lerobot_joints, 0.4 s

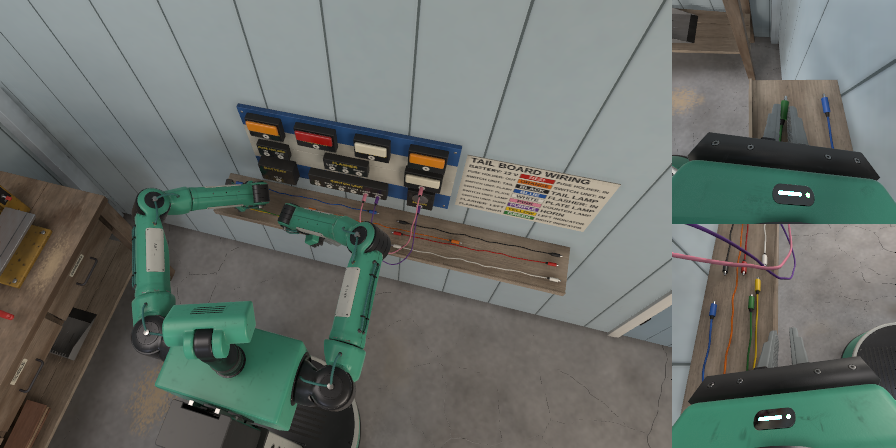R joints 96 1 -123 79 -94 101 -20, 602 -82 61, 9 -70 -71, -99 -12 0, 17. L joints 95 30 -125 83 -116 90 -42, 682 350 43, 15 69 -70, 98 -21 0, 11. Torso joints 568. Base. Camera -94 -419 1713, 41 19 -89, 28 -96 -8
{"right_j1.pos": 95.6, "right_j2.pos": 0.7, "right_j3.pos": -122.7, "right_j4.pos": 79.3, "right_j5.pos": -93.9, "right_j6.pos": 101.3, "right_j7.pos": -20.0, "right_grip.pos": 16, "left_j1.pos": 94.5, "left_j2.pos": 29.6, "left_j3.pos": -124.8, "left_j4.pos": 82.9, "left_j5.pos": -115.6, "left_j6.pos": 89.8, "left_j7.pos": -42.5, "left_grip.pos": 10, "t1.pos": 568.0, "forward.pos": 0.0, "left.pos": 0.0, "turn_left.pos": 0.0}

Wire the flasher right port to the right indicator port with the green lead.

{"right_j1.pos": 91.1, "right_j2.pos": -3.6, "right_j3.pos": -123.8, "right_j4.pos": 58.2, "right_j5.pos": -94.2, "right_j6.pos": 100.8, "right_j7.pos": -30.2, "right_grip.pos": 16, "left_j1.pos": 95.7, "left_j2.pos": 36.2, "left_j3.pos": -126.4, "left_j4.pos": 83.3, "left_j5.pos": -118.5, "left_j6.pos": 86.3, "left_j7.pos": -46.8, "left_grip.pos": 0, "t1.pos": 564.9, "forward.pos": -0.1, "left.pos": 0.0, "turn_left.pos": 0.0}
